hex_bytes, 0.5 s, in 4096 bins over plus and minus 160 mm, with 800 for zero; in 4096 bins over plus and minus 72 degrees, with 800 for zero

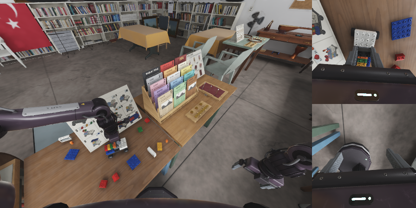R 450 612 102, 0 100 0, 77 0 -63, 110. L -232 612 287, 0 100 0, 42 0 -91, 30. Base. Head 0 46. Camera 716, 0 72 70, 100 0 0

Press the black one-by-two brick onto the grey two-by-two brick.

8008008008008008000007737FB8518077F883AFFC800800800800800
